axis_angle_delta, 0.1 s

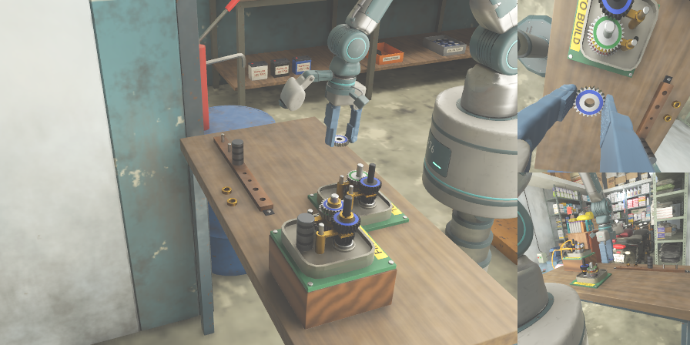R 500 100 930, 9 1 -100, 97 23 9, 44. Base. Camera 846 1301 1567, -11 -85 -51, -99 13 0

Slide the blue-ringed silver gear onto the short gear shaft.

position: -1.2 5.3 1.1; rotation: 0.87 0.46 0.19 0.5; gripper: 3.4
base: 0.0 0.0 0.0
